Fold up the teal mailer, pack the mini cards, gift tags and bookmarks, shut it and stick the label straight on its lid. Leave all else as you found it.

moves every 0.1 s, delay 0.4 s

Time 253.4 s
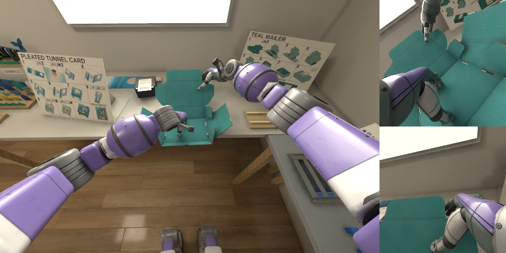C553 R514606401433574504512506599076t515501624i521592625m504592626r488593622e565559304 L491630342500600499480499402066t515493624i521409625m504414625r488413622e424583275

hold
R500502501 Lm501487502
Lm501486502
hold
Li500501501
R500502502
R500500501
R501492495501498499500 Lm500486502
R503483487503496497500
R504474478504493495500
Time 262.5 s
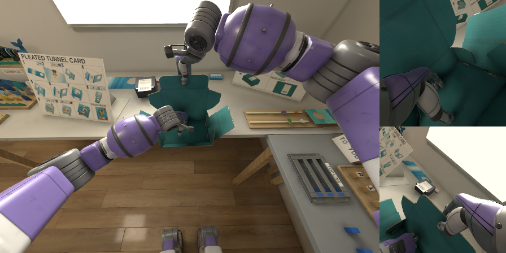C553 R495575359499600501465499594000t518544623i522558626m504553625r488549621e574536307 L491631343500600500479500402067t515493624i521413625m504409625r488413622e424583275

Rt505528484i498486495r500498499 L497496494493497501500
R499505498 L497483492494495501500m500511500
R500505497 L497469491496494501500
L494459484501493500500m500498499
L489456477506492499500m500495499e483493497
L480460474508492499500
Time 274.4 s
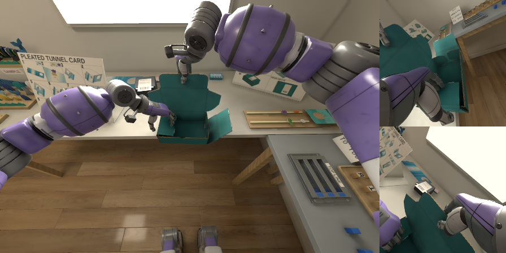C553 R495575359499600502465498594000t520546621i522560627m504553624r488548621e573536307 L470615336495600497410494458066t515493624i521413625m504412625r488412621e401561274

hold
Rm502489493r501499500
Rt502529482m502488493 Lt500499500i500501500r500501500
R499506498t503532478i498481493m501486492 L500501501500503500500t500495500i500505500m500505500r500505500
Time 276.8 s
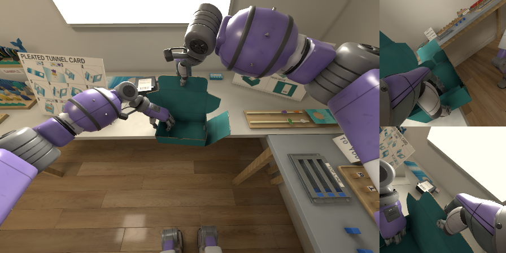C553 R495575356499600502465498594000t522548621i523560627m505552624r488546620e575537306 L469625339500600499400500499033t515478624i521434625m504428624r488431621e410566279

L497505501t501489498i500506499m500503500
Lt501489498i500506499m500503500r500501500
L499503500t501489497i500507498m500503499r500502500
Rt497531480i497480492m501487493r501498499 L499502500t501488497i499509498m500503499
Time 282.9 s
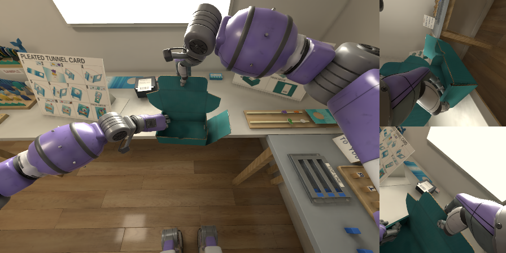C553 R495575356499600502465498594000t520547621i523560627m504553624r488547621e575537306 L466618340491575566401500486018t515470624i521437625m504437625r487437622e394570256

Rt495529482i500479491r500496497 Lt500496500i500504500m500505500r500505500
Lt500501500i500504500m500503500r500505500
L499500501i500504500m500500499r500505500
Ri497480493r501497499 L499500501500501500500i500504500r500505500
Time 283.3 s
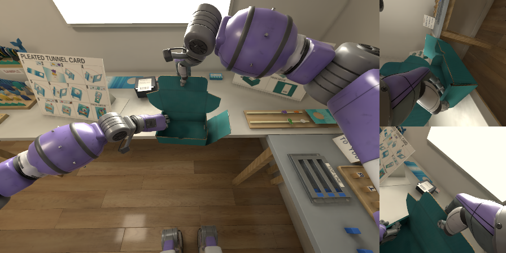C553 R495575356499600502465498594000t520548621i520560627m504553624r488547620e575537306 L466618340491575566401500486012t515467624i521439625m504440625r487440622e394570256

Li500504500
L499501501t501496499i500502499m500502500r500501500
Ri498479492 L499504501t501488497i500505498m500504499
L499507500t502484495i499507496m500505498
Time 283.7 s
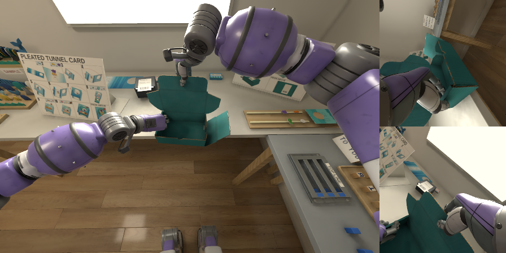C553 R495575356499600502465498594000t521547621i524560627m504552624r488546619e575537306 L466618340491575566401500486010t515468624i521444625m504441625r487446622e394570256

L499510500t502484495i499509497m501505498
L499512500t503483494i499509496m501506498
L499515500t504482494i500510496
L499517500
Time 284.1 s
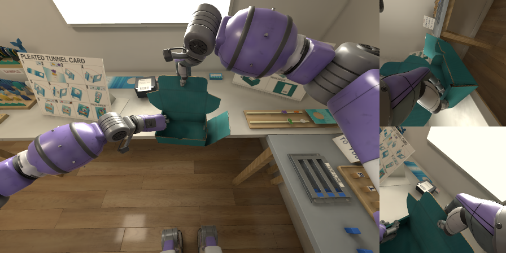C553 R495575356499600502465498594000t520547621i522560627m504552624r488546620e574537306 L466619340491574566401500487007t514465624i521445625m504442625r487448622e394570256

L499517500i500509497
L498517500
hold
hold
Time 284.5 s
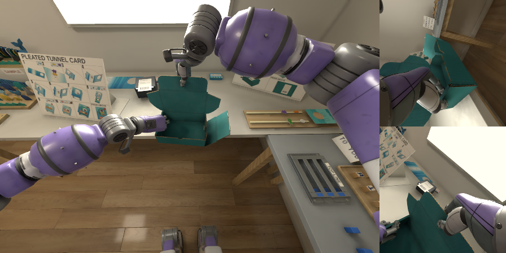C553 R495575356499600502465498594000t520547621i522560627m504552624r488546620e574537307 L466619341492573568401501487005t513465624i521446624m504443625r487448621e394571256

L498514500t502491497i499504498m500502499
L498511500t501500500i500500499m500501500r500501500
L498507500t500501500i500499500m500499500r500499500
L498503500t500501500i500498500m500498500r500498500
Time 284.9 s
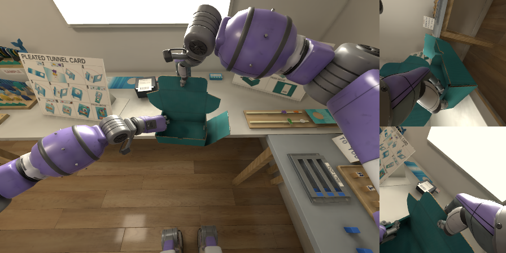C553 R495575356499600502465498594000t520547621i522560627m504552624r488546620e574537307 L466620341492572569401501487005t513465624i521447625m504443625r487449621e394571256

L498500500t500501500i500498501m500497500r500496500
L499497500497500500500t500503500i500498500m500497500r500496500
L500497500492501500500t501504500i500492500m500495500r501493500
Rt494528482i498479491 L500498501487502500500t502503500i500491500r500489501e500483518
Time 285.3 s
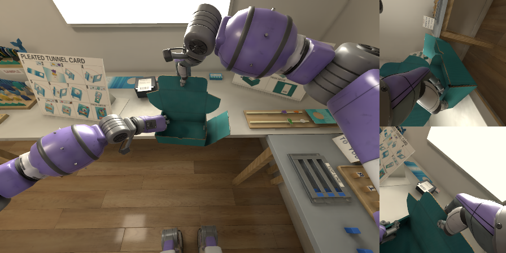C553 R494575356499600502465498594000t520547621i522560627m504552624r488546620e574537306 L466619341492573567401501487008t513467624i521445625m504442625r487449621e394571256

L500500502484503499500i500494500r500491501
L499502502483504499500
Ri500478491 L499503501482504499500
L500502501482504499500
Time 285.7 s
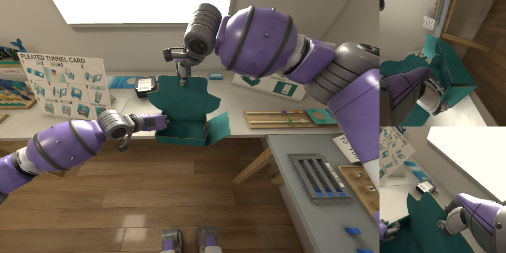C553 R495575356499600502465498594000t520547621i522560627m504552624r488546620e575537306 L466619340492579561401499488016t513470624i521440625m504437625r487443620e394569258

L501502501482503499500
Ri498479492 L500503501482503499500
L499503502482504499500
L500503501482504499500
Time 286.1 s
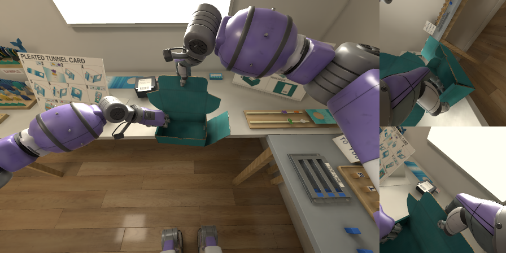C553 R495575356499600502465498594000t520547621i521560627m504552624r488546620e575537306 L465620340496591540400498493020t514471624i521436625m504436625r487435621e395563266

L500503501484503499500
L500503501487502500500
L500502501493501500500
Lt501500500
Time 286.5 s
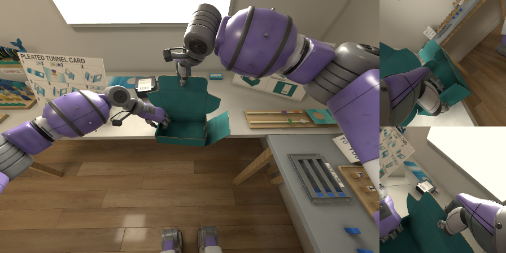C553 R495575356499600502465498594000t520547621i521560627m504552624r488546620e575537306 L466621339499599515400499499020t514471624i521436625m504436625r487435621e401563273

hold
hold
L499502501500501500500t500496500i500503500m500504500r501505500
L499504502
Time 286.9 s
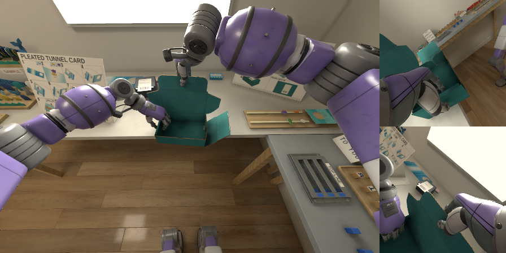C553 R495575356499600502465498594000t520547621i521560627m504552624r488546620e575537306 L466622339500600500400500502020t514471624i521436625m504436625r487435621e407563279

L499505502500501500500m500504500r500505500
L499505502500501500500t500497500i500503500m500504500r500505500
L499504502t500497500i500503500m500504500r500505500
L499504501499501500500t500497500i500503500m500504500r500501500
L499504501t500499500i500503500m500499500r500499500
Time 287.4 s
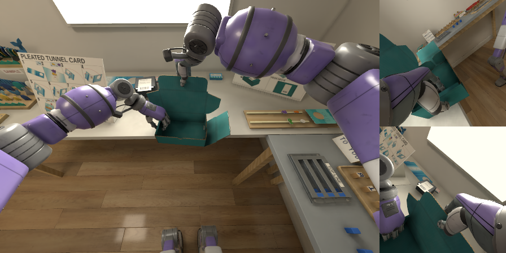C553 R495575356499600502465498594000t520547621i521560627m504552624r488546620e575537306 L465623339500600500400500503014t515468624i521438625m504439625r488439622e408563279

L499505501t500502500i500503500
L499505500i500504500
L499504500t500494498i500502499m500503499r500502499
Lt502480493i499509496m500507498r500504499
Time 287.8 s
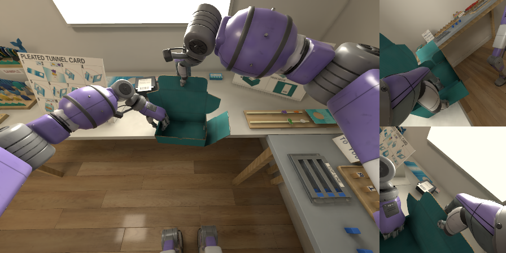C553 R494575356499600502465498594000t520547621i521560627m504552624r488546620e574537306 L465624340500600500400500505009t515465624i521441625m504442625r487442622e409564280

Rt493528483 Lt504469487i499516493m500510496r501505498
Lt504469485i499517492m500510495r501505498
Lr501506498
Li499517492m501510495r500505498
